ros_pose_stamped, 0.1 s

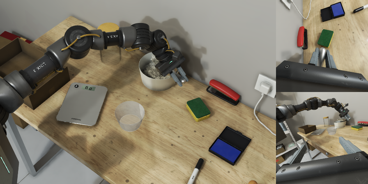R 460 -50 1005, -7 99 -7, 100 8 4, 110. L 763 468 980, 51 -38 -77, -84 -41 -35, 22. Camera 470 -540 2080, 7 66 -75, 99 -12 -1
right_pose: {position: {x: 0.4599, y: -0.0496, z: 1.0054}, orientation: {x: -0.486, y: -0.547, z: -0.474, w: 0.490}}
right_gripper: {position: 0.1100}
left_pose: {position: {x: 0.7632, y: 0.4680, z: 0.9802}, orientation: {x: 0.770, y: -0.541, z: 0.339, w: 0.008}}
left_gripper: {position: 0.0216}

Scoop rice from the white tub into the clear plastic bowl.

right_pose: {position: {x: 0.4600, y: -0.0497, z: 1.0057}, orientation: {x: -0.486, y: -0.547, z: -0.474, w: 0.490}}
left_pose: {position: {x: 0.7651, y: 0.4647, z: 0.9710}, orientation: {x: 0.781, y: -0.565, z: 0.265, w: -0.031}}
left_gripper: {position: 0.0000}
